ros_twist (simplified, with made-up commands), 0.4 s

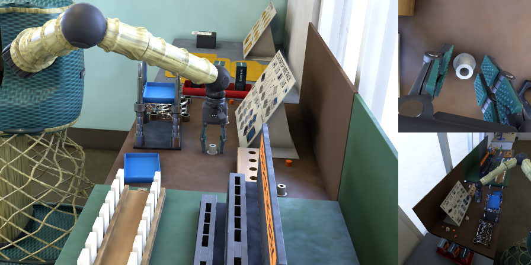R 718 -334 27, 0 0 -100, -100 -3 0, 45. Base. Camera 747 -2013 753, -4 93 -38, 100 6 5

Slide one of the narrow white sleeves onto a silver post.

twist: {linear: {x: -0.002, y: 0.001, z: 0.000}, angular: {x: 0.00, y: 0.00, z: 0.00}}
gripper: {position: 0.016}
cmd_vel: {linear: {x: 0.000, y: 0.000}, angular: {z: 0.000}}
